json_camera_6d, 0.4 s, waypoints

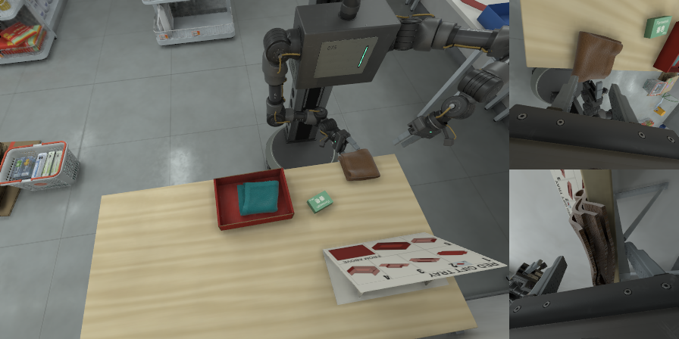R 464 -69 1134, 41 73 -55, 4 59 81, 93. L 575 -105 951, -44 47 76, -88 -9 -46, 50. Base. Camera 995, -2 -45 -89
{"right": {"position": [0.464, -0.069, 1.134], "rotation": [-0.910, 0.359, -0.210, 0.044, 0.586, 0.809], "gripper": 0.093}, "left": {"position": [0.575, -0.105, 0.951], "rotation": [0.148, 0.879, -0.454, -0.883, -0.089, -0.460], "gripper": 0.050}, "base": [0.000, 0.000, 0.000]}

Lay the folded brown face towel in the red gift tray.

{"right": {"position": [0.464, -0.069, 1.134], "rotation": [-0.909, 0.359, -0.210, 0.044, 0.586, 0.809], "gripper": 0.083}, "left": {"position": [0.575, -0.105, 0.950], "rotation": [0.148, 0.879, -0.454, -0.889, -0.082, -0.450], "gripper": 0.050}, "base": [0.000, 0.000, -0.001]}
